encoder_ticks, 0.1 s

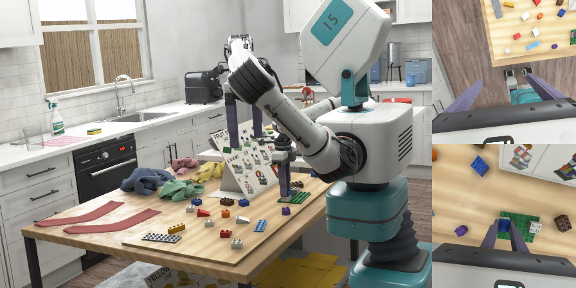R joints 109 58 -119 105 -83 75 -140, 448 -312 56, 0 0 -100, 6 -100 0, 30. L joints 154 40 -112 104 141 -101 59, 326 181 371, 0 0 -100, 0 -100 0, 128. Torso joints 373. Base. Camera -375 1425 657, 53 -82 -20, -85 -53 -8
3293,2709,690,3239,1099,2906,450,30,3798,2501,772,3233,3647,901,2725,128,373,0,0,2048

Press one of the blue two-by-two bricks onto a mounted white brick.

3293,2709,690,3240,1098,2906,451,40,3798,2501,772,3233,3647,901,2725,128,373,0,0,2048
